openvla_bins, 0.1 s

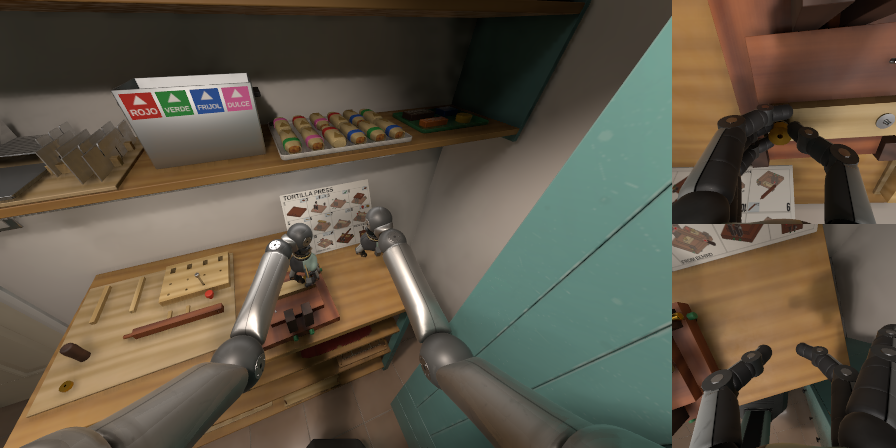R 131 109 841, 4 52 85, 99 -15 5, 27, tips 0 -23 145, 23 101 130, 0 22 147, -23 101 131. L -111 206 830, -1 74 68, -97 15 -18, 14, tips 0 12 142, 23 0 140, 0 -20 146, -23 -17 146. Base. Head 0 41. Camera 811, 0 -75 -66

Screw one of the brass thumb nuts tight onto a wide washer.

128 128 128 128 128 128 55 128 128 128 128 128 128 128 128 128 128 128 128 127 127 129 128 159 156 0 128 128 128 128 128 128 128 128 128 128 128 128 128 128 128 128 128
